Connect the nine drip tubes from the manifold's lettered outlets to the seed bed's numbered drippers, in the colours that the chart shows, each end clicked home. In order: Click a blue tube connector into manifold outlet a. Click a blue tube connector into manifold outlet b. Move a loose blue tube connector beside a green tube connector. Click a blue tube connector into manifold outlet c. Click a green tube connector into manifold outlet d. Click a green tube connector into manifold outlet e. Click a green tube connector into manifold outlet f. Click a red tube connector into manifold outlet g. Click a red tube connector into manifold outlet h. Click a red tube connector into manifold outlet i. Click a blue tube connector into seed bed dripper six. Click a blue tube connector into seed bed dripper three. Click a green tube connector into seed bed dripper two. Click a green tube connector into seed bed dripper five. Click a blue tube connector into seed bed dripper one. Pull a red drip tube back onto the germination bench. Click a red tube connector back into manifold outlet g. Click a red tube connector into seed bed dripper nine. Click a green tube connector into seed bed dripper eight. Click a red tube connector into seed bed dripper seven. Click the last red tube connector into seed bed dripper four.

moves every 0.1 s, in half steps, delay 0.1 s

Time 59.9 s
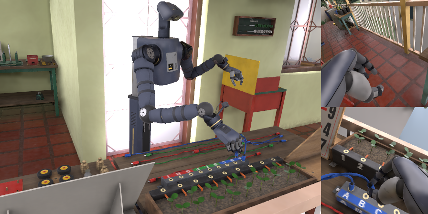C518 R586628496541591511551487415001t514535624i516558625m507545563r490542556l478542551e489610554 L638597688522592467403518487015t515474624i515433625m506457575r490460566l479461560e561598758

R496522501521518478500
R496518499521518478500
R498516501521518478500
R498512501518516481500
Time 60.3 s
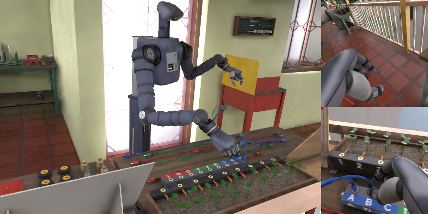C518 R586631497557580518537494407001t514535624i516558625m507545563r490542556l478542551e488615560 L638597688522592467403518487015t515474624i515433625m506457575r490460566l479461560e561598758

R498508501512512484500
R498504501506506492500
hold
hold
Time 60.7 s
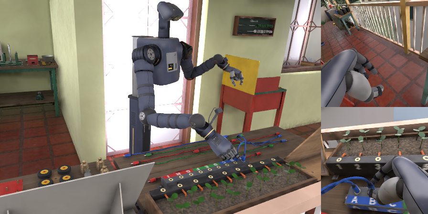C518 R586633497568571520528500404001t514535624i516558625m507545563r490542556l478542551e488617564 L638597689522592467403518487015t515474624i515433625m506457575r490460566l479461560e561598758

R500498500500500500500t503513496r500501500
hold
hold
hold
R499504498501500498500
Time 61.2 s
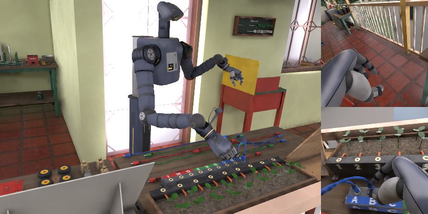C518 R586633497568571520528500404001t514535624i516558625m507545563r490543556l478542551e488617564 L638597689522592467403518487015t515474624i515433625m506457575r490460566l479461560e561598758

R497508497t504519493i503482493
R498510499501500498500t504520492i503481492
R498510501
R498514501498500499500
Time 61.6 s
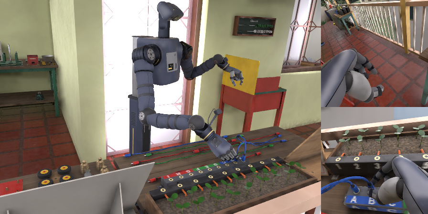C518 R586634497569570521528500404001t514536624i516558625m507545563r490543556l478542551e487617564 L638597688522592467403518487015t515474624i515433625m506457575r490460566l479461560e561598758

R500514500
R500514500
hold
hold
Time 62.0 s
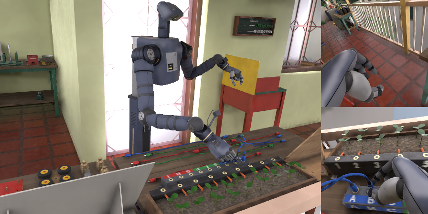C518 R585635497570569519528498404001t517536624i516558625m507545563r490543556l478542551e487618565 L638597689522592467403518487015t515474624i515433625m506457575r490460566l479461560e561598758

hold
Rt500519493
hold
R501504502t499518493i503482493
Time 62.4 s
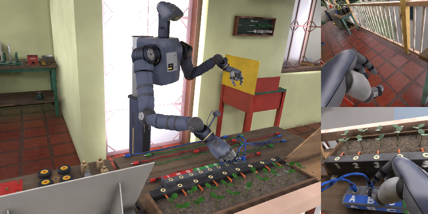C518 R585636497570569519528498404001t517536624i516558625m507545563r490543556l478542551e487618565 L638597689522592467403518487015t515474624i515433625m506457575r490460566l479461560e561598758

R501498502502500501500t499517494i503483494
R502494501
R502490499502500501500
R500490500
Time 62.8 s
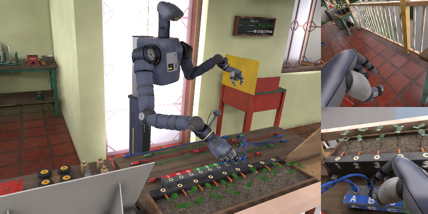C518 R586635497569569520528500404001t515536624i516558626m507545563r490543556l478542551e487618565 L638597688522592467403518487015t515474624i515433625m506457575r490460566l479461560e561598758

Rt502516495i503483494
hold
Ri503484494
hold
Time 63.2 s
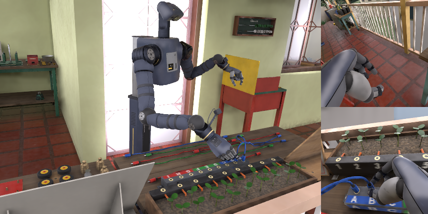C518 R585634497569570521528501404001t513536624i516558626m507545562r490543556l478542551e487617564 L638597688522592467403518487015t515474624i515433625m506457575r490460566l479461560e561598758

hold
R499500498502500501500
R499502496505500503500
R499504498t504516495
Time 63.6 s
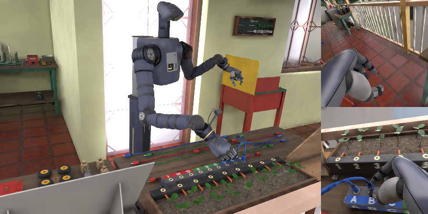C518 R585634497568570521528502404001t513536624i517558626m507545563r490543556l478542551e488617564 L638597689522592467403518487015t515474624i515433625m506457575r490460566l479461560e561598758

R500508500
R500510500
R500510500
R500510500
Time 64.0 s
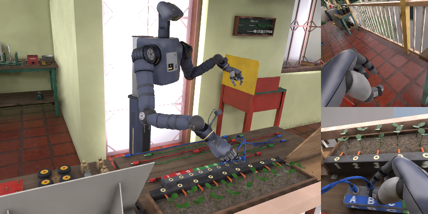C518 R585635496568570522528502404001t515536624i517558626m507545563r490543556l478542551e488617564 L638597689522592467403518487015t515474624i515433625m506457575r490460566l479461560e561598758

hold
hold
R501500502
R501490502
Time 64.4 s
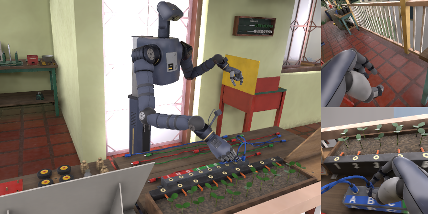C518 R585635496568570522528502404001t515536625i517558626m507545563r490543556l478542551e488617564 L638597689522592467403518487015t515474624i515433625m506457575r490460566l479461560e561598758

R499490504
R497494505
R497500505
hold
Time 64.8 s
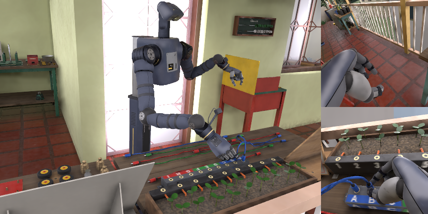C518 R585633497568570522528503404001t515536625i517558626m507545563r490543556l478542551e488617564 L638597689522592467403518487015t515474624i515433625m506457575r490460566l479461560e561598758

R500504500
R502508499
R500510500
R499508498498500499500
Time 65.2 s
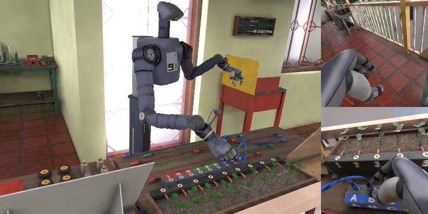C518 R585635497568570522528503404000t515536624i517558626m507545563r490543556l478542551e488617564 L638597688522592467403518487015t515474624i515433625m506457575r490460566l479461560e561598758

R499508498t504516494i502485494
hold
hold
hold
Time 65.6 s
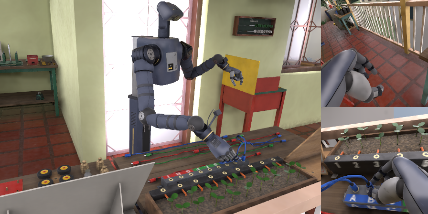C518 R585635497569570521528501404000t516536624i517558625m507545563r490543556l478542551e487618564 L638597689522592467403518487015t515474624i515433625m506457575r490460566l479461560e561598758

hold
R501508502498500501500
R501512502t502517494i502484493
R498514501498500501500
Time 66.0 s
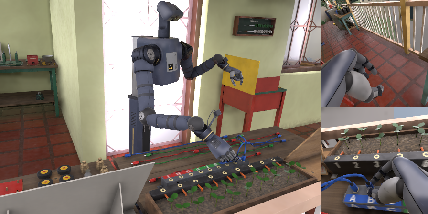C518 R585635497569570520528500404000t517536624i517558625m507545563r490543556l478542551e487618565 L638597689522592467403518487015t515474624i515433625m506457575r490460566l479461560e561598758

R498516501498500501500
R499514502498500501500
Rt499517494
hold
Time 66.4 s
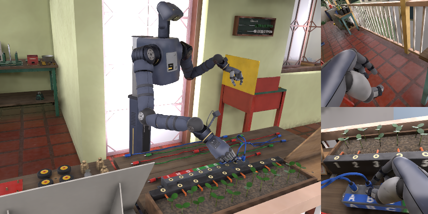C518 R585636497569570519528498404000t518536624i516557625m507545563r490543556l478542551e487618565 L638597689522592467403518487015t515474624i515433625m506457575r490460566l479461560e561598758

hold
R502508501503500503500t499509497i501492497
R502504501505500503500t501500500i500499500
R501502502t501498500i500501500
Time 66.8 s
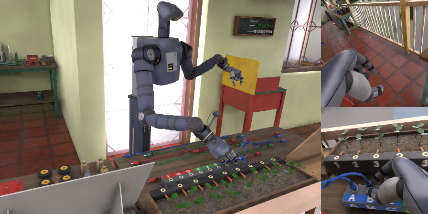C518 R585636497569570519528499404000t518536624i516558625m507545563r490543556l478542551e487618565 L638597689522592467403518487015t515474624i515433625m506457575r490460566l479461560e561598758

R500500500502500501500t501497500i500502500
R500500500502500501500t500497500i500503500
Rt499492500i499508500m500500502r500499502l500499501
Rt498493500i499508500m500497504r500498504l500499504
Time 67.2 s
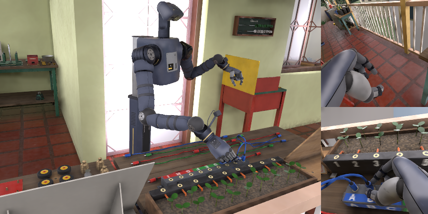C518 R585636497568570521528501404006t518532625i516561625m507545563r490543556l478541551e487618565 L638597688522592467403518487015t515474624i515433625m506457575r490460566l479461560e561598758

Rt498495500m500499507r500499503l500499503
Rt498498500m500500504r500499506l501498503
R502500499m500500503l501498503
R506498500498500501500t499500500m499501504r500499505l501499503
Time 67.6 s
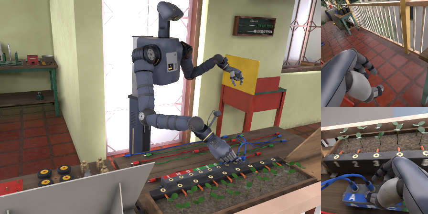C518 R585636497568570521528501404015t516526625i515568625m507543569r490541562l478539555e487618565 L638597688522592467403518487015t515474624i515433625m506457575r490460566l479461560e561598758

R508496500r500500502
R506498500498500501500m499501503r500500502l501500502
Rm500500502l500500502
R500500500m500500502
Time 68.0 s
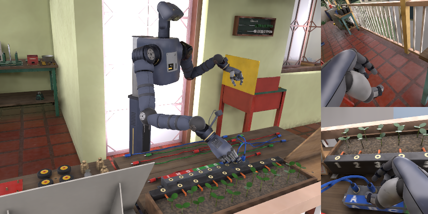C518 R586636497568571520528500404015t515526625i515568625m506544572r490540566l479539559e488618565 L638597689522592467403518487015t515474624i515433625m506457575r490460566l479461560e561598758

Rt500506500i500496500
hold
Ri500496500
Rt499505500i500496500
Rt499502500i500496500
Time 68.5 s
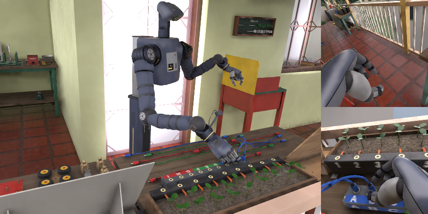C518 R586636497568571520528500404009t515531625i515565625m506544574r490540566l478539560e488618565 L638597688522592467403518487015t515474624i515433625m506457575r490460566l479461560e561598758

Rt500500499i501496500
Ri500496500
Rt500499500i500496500
Ri500496500
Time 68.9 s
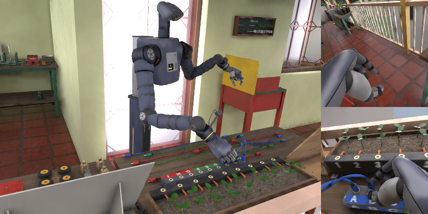C518 R586636497568571520528500404006t515532624i516560625m506544574r490540566l478539560e488618565 L638597689522592467403518487015t515474624i515433625m506457575r490460566l479461560e561598758

Rt500499500i501495500
Rt500502500i500499500
Rt501507498i501495498m500500499r500500499l501501499
Rt501513497i501491496m500500497r500500497l501500497
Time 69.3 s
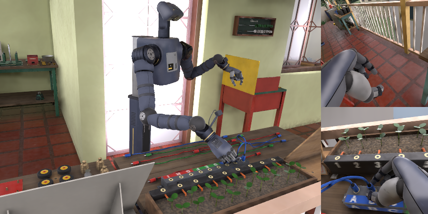C518 R586636497568571520528500404005t515530624i516557626m506544574r490540566l478539560e488617565 L638597688522592467403518487015t515474624i515433625m506457575r490460566l479461560e561598758

Rt501514496i502488495l501500497
Rm500500497r500500497l501500497
Rm500500497r500500497l501501497
Rm500500497
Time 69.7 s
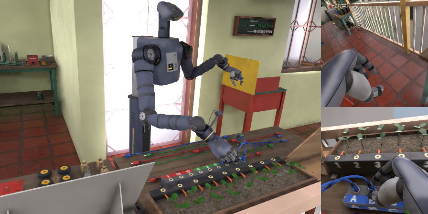C518 R586636497568571520528500404003t515532624i516556625m506544571r490540563l479539556e488618565 L638597688522592467403518487015t515474624i515433625m506457575r490460566l479461560e561598758

Rm500500497r500500497l500500498
Rm500500497l500500498
R498502501t502517494i503484494m500500497r500501497
R496506501496500499500t503526490i504476489m500500497l500501499
R494512502491500498500t503527489i505475488m500500497r500501498l500501499
